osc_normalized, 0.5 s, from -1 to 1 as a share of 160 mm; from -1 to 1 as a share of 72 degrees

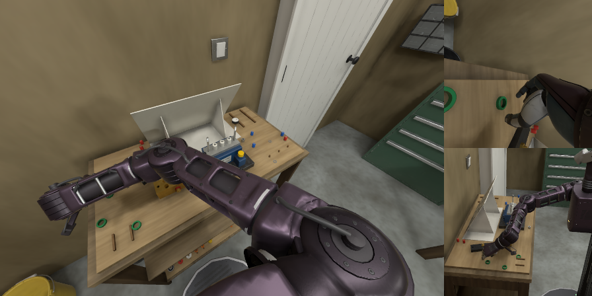R 551 181 54, 30 -41 -86, 81 59 0, 24, tips 13 14 104, 12 65 106, 5 37 63, -9 34 56, -18 33 50. Base. Head -32 47. Camera 119 -42 540, 58 -36 -73, -53 -85 0

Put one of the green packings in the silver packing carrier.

[-0.012, 0.005, -0.162, 0.000, 0.000, 0.000, 0.63, 0.002, 0.034, -0.002, 0.001, -0.049, 0.000, 0.000, 0.000, 0.000, 0.000, 0.000, 0.000, 0.000, 0.000, 0.000, 0.000, 0.000, 0.000, 0.000, 0.000]
